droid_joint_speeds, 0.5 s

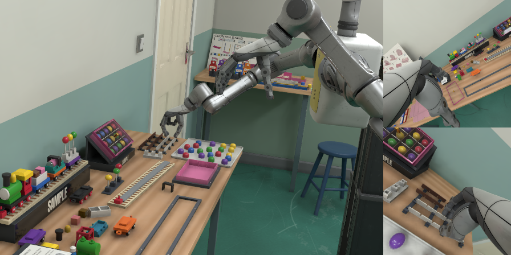R joints 37 66 -69 89 24 -36 74, 673 -444 63, 6 -1 -100, 99 -11 6, 24, tips 15 30 134, 25 71 135, 6 71 135, -11 43 71. L joints -28 77 71 133 96 -95 26, 350 540 506, 0 0 -100, -100 0 0, 104, tips 9 10 133, 25 -112 135, 6 -113 135, -11 -113 131. Torso joints 834. Base. Camera 324 1904 802, 11 -95 -28, -99 -13 8

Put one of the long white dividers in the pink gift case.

[-0.07, -0.11, 0.02, -0.15, -0.08, 0.07, 0.00, 0.77, 0.000, 0.000, 0.000, 0.000, 0.000, 0.000, 0.000, 0.000, 0.000, 0.000, 0.000, 0.000, 0.00, 0.00, 0.00, 0.00, 0.00, 0.00, 0.00, 0.00, 0.000, 0.000, 0.000, 0.000, 0.000, 0.000, 0.000, 0.000, 0.000, 0.000, 0.000, 0.000, 0.000, 0.000, 0.000, 0.000]
